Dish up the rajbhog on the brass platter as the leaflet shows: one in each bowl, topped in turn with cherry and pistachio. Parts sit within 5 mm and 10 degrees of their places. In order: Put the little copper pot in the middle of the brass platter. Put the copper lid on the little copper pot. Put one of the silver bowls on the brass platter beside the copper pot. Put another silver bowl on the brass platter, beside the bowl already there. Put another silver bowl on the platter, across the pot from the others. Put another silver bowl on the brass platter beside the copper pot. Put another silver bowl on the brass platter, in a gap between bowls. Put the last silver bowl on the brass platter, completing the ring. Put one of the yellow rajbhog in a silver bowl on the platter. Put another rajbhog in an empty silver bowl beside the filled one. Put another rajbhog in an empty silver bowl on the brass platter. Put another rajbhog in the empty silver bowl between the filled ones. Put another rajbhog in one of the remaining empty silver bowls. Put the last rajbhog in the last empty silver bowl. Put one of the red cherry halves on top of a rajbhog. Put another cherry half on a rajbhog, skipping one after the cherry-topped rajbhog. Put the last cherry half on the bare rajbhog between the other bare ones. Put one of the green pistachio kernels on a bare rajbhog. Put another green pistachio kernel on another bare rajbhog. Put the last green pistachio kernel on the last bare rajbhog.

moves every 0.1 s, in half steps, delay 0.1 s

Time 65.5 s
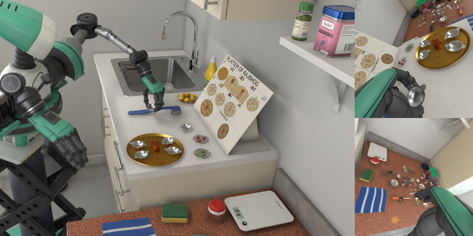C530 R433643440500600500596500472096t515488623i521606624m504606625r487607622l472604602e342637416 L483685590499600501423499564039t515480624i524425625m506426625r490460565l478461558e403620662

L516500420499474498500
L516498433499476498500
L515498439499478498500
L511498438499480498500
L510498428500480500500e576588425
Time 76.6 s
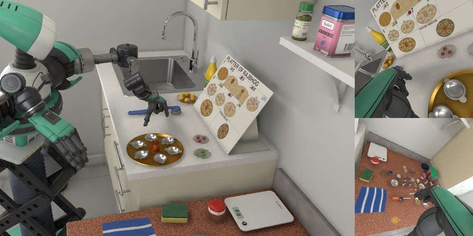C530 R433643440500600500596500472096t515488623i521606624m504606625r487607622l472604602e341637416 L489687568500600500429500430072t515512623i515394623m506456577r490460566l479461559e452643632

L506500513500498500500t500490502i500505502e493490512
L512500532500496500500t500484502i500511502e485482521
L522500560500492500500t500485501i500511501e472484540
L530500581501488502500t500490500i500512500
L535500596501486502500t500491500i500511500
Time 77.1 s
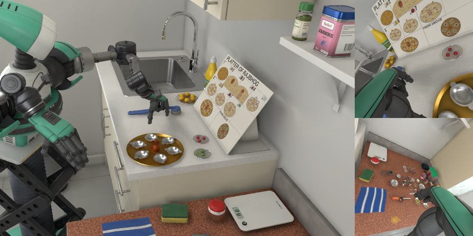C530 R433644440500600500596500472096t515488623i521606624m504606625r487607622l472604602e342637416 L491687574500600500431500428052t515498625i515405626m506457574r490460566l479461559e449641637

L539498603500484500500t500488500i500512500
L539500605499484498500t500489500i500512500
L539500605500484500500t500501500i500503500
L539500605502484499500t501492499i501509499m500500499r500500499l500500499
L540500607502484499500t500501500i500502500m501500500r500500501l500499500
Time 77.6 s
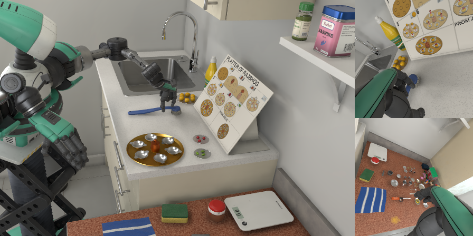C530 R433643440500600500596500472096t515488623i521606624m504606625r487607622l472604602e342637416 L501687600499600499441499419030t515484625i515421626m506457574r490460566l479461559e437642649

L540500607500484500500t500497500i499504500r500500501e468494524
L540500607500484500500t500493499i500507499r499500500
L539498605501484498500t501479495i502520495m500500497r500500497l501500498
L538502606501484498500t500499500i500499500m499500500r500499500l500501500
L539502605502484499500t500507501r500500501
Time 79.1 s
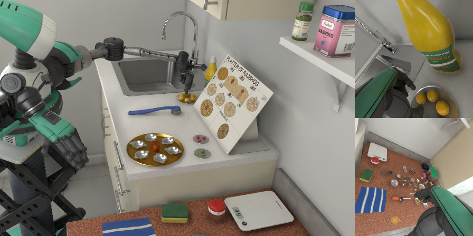C530 R433643440500600500596500472096t515488623i521606624m504606625r487607622l472604602e341637416 L525696663500600500472500404024t515480624i515427625m506457574r490460566l478461559e433644652

hold
hold
L499512502t500496500i500502500
L497524505t500494500i500504500
L497526503
L498516501t500496500i500504500
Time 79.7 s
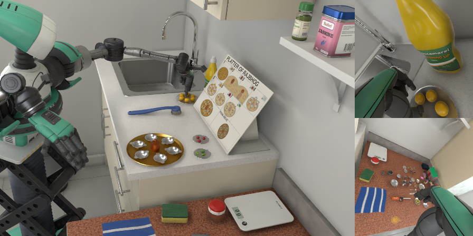C530 R433643440500600500596500472096t515488623i521606624m504606625r487607622l472604602e341637416 L525698663500600500472500404020t515477624i515428625m506457574r490460566l478461559e433644652

L500506500t500496500i500504500
Li500504500
Lt500496500i500504500
Lt500496500i500504500
L500492500i500504500
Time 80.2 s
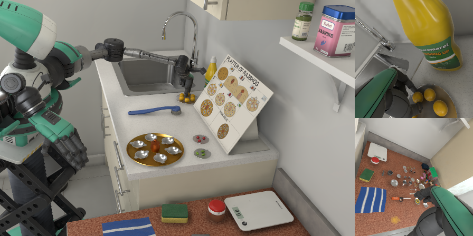C530 R433643440500600500596500472096t515488623i521606624m504606625r487607622l472604602e341637416 L525700663500600500472500404011t515471624i516434625m506457574r490460566l478461559e433645652

L499484498t500499500i500501500
L499466496m500500499r500500499l501499499
L495450489r500500498
L486440467t500497499i500503499m500500498
L475442438l500500499
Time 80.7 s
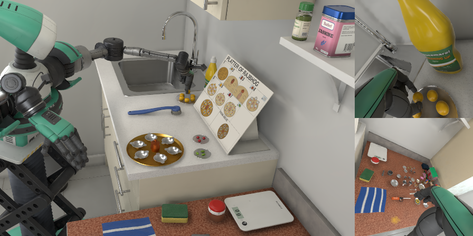C530 R433643440500600500596500472096t515488623i521606624m504606625r487607622l472604602e341637416 L524694662500600500471500404010t515471625i516434626m506457573r490460565l479461559e433643653

L468460413
L462480399e502490499
L459494391
L459498391
L459502391
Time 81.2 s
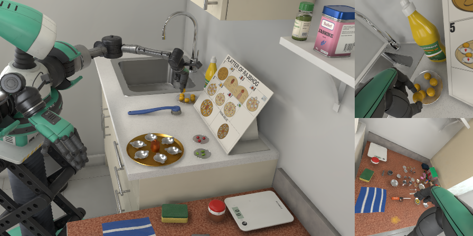C530 R433643440500600500596500472096t515488623i521606624m504606625r487607622l472604602e341637416 L515685638501600500471501404010t515470624i516435625m506457572r490460564l479461558e433641653

L459502391
L459502389
L459502391e535498471
L459500391e541484463
L459500391e542464458
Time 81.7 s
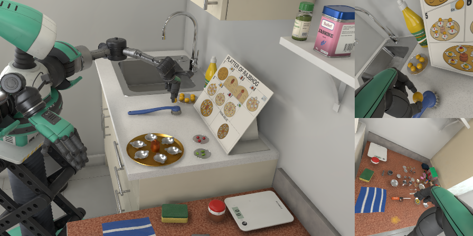C530 R433644440500600500596500472096t515488623i521606624m504606625r487607622l472604602e341637416 L506686613500600500471500404010t515470624i516435625m506457572r490460564l479461558e438642648

L459498391e542452452
L459498391500500500500e544450443
L457500392e545458434
L458502394e544464429
L460502393e540462424
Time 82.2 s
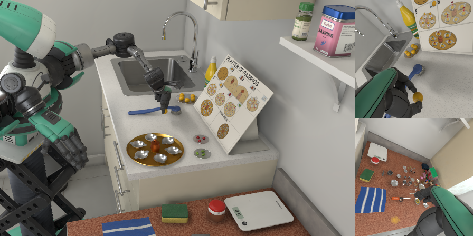C530 R433644440500600500596500472096t515488623i521606624m504606625r487607622l472604602e342637416 L494686583501600501472501404010t515470624i516435625m506457572r490460564l479461558e451630631

Re502498499 L462504392e535454413
L464522400e527450409
L466538414e520458413
L477546444e511470432
L490544472
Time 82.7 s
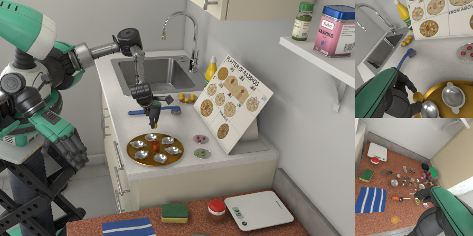C530 R433643440500600500596500472096t515488623i521606624m504606625r487607622l472604602e342637416 L486690560500600501472501404010t515470624i516435625m506457572r490460564l479461558e457621613

L497534490
L499520498
hold
hold
hold
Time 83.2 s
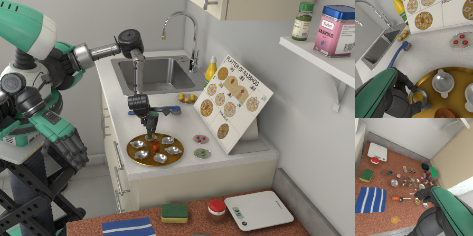C530 R433643441500600500596500472096t515488623i521606624m504606625r487607622l472604602e342637416 L484697556500600500472500404009t515470624i516435625m506457572r490460564l479461558e459621607

L499500496
L498500494
hold
hold
hold
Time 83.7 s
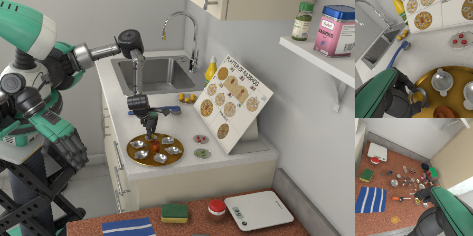C530 R433644440500600500596500472096t515488623i521606624m504606625r487607622l472604602e342637416 L484697555500600500472500404009t515470624i516435625m506457572r490460564l479461558e459621607

L498502501t500499500i500501500
L498504501t501500500i500501500
Lt500501500i500499500
L500498500t500502500i500498500
L500488500t500502500i500497500
L501474502t500505500i500495500m500500501
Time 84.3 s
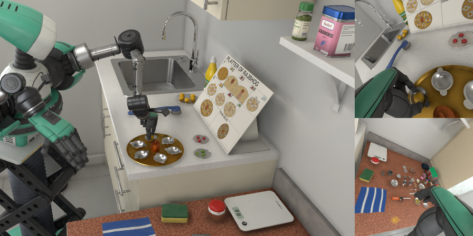C530 R433644440500600500596500472096t515488623i521606624m504606625r487607622l472604602e342637416 L484698555500600500472500404012t516472624i516433625m506457572r490460564l479461558e459621607

L504462513t500508500i500494500r500500501l500500501
L510456528i499495500m500500502
L523462558r500500502l500500501e480484552
L535474583e474492568
L542486598l501500501e470500576
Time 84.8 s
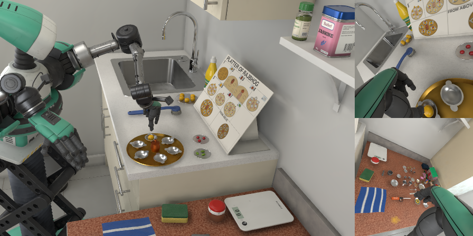C530 R433643440500600500596500472096t515488623i521606624m504606625r487607622l472604602e342637416 L487689563500600500472500404023t516480624i515427626m506457574r490460566l478461559e456618613

L543496602e469508572
L543498602
L543500602
L543500602t499500500
L543500602e465516552
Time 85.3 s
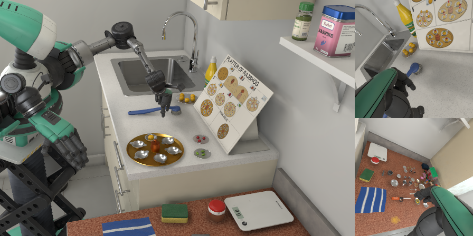C530 R433644440500600500596500472096t515488623i521606624m504606625r487607622l472604602e341637416 L498688589500600499471499404024t516480624i515426626m506457574r490460566l479461560e448620633

L543498604e464514548
L543498604e468516541
L545498601e472526538
L544500600e476532532
L545502601
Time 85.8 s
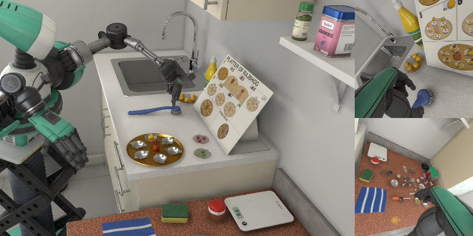C530 R433644440500600500596500472096t515488623i521606624m504606625r487607622l472604602e341637416 L510688615500600499471499404024t515480624i515426626m506457574r490460566l479461560e439625645

L545502601
L542510598
L540520592
L532530574
Re498500501 L524534553e504524501
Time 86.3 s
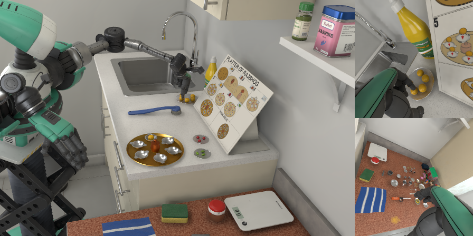C530 R433643440500600500596500472096t515488623i521606624m504606625r487607622l472604602e342637416 L520691640500600500471500404024t515480624i515426626m506457574r490460566l479461560e435631650

L515528531e504522499
L507520517
L504508505500500500500
hold
hold
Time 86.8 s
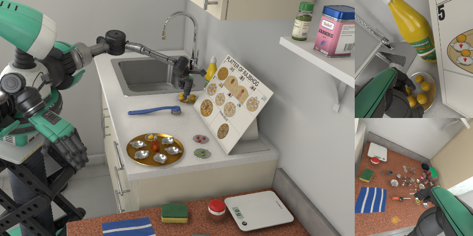C530 R433644440500600500596500472096t515488623i521606624m504606625r487607622l472604602e341637416 L523696647500600500471500404024t515480624i515426626m506457574r490460566l479461560e436635650

hold
L502512499t500497500i500503500
L504524501t500494500i500505500
L504524501i500506500
L502514499t500495500i500506500
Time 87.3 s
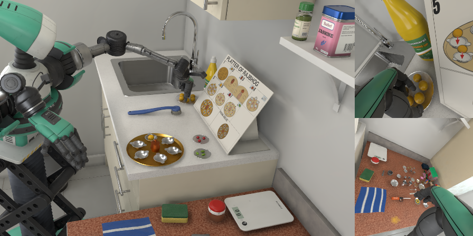C530 R433643440500600500596500472096t515488623i521606624m504606625r487607622l472604602e341637416 L524699647500600500472500404018t515476624i515430626m506457574r490460566l479461560e437635649

Lt500496500i500506500
Lt500496500i500506500
L500500500t500495500i500506500
Lt500499499i500503499
L500494500t500499499m500500499r500500499l500500499
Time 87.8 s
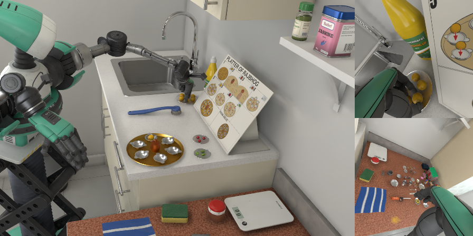C530 R433643440500600500596500472096t515488623i521606624m504606625r487607622l472604602e341637416 L524700647500600500472500404010t515472625i515436626m506457574r490460566l479461560e437636649

L500484500r500500498
L499466498500502500500
L497452490500504500500m500500499l500500499
L492442467500508500500
L485442442500512500500
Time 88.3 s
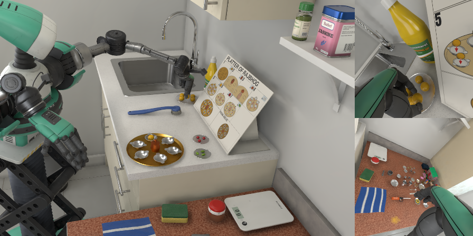C530 R433643440500600500596500472096t515488623i521606624m504606625r487607622l472604602e341637416 L524693645500600500470500405011t515473624i515437625m506457573r490460565l479461558e436635649

L481456416500514500500
L477476402500514500500e507486489
L476492392500516500500e516484483
L474498393500516500500e519482480
L474502391500516500500
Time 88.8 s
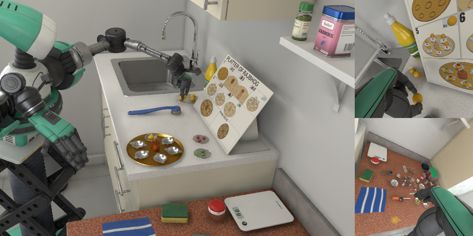C530 R433644440500600500596500472096t515488623i521606624m504606625r487607622l472604602e342637416 L518686619500600500456500410011t515473624i515437625m506457573r490460564l479461558e438631647

L476498392500514500500
L474500393499514502500
L474500391499516502500
L474500391498516501500e534484454
L476500392500516500500e535478448
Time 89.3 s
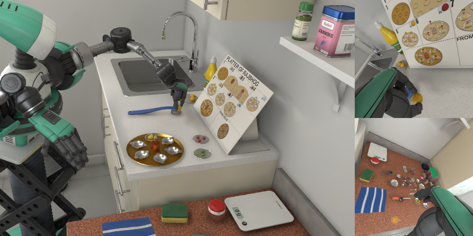C530 R433643440500600500596500472096t515488623i521606624m504606625r487607622l472604602e342637416 L512686594500600500446500416011t515473624i515437625m506457573r490460564l479461558e444628640

L476498392500516500500
L474502393498514501500
L474502393498514501500
L475508395500516500500e531490430
L479522402500516500500e530496431
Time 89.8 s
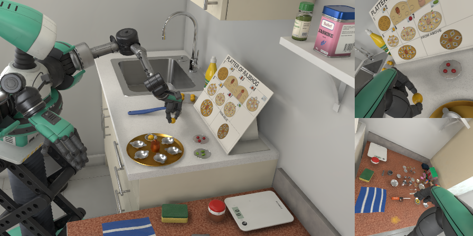C530 R433643440500600500596500472096t515488623i521606624m504606625r487607622l472604602e342637416 L505686564500600501434501425011t515473624i515437625m506457573r490460564l479461558e455624622

L482540418498514501500e524510441
L487546448498510501500e517516459
L493544475498508501500
L498532492
L499520498
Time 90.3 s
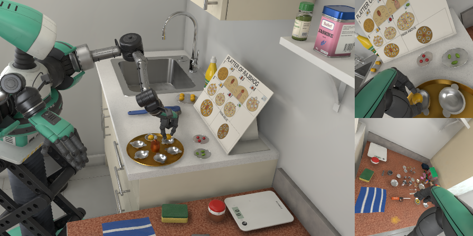C530 R433644440500600500596500472096t515488623i521606624m504606625r487607622l472604602e341637416 L502697551500600500428500431011t515473624i515437625m506457573r490460564l479461558e459627612

L500508500
L500502500
hold
hold
L501500502i500501500
L499500504t500499500
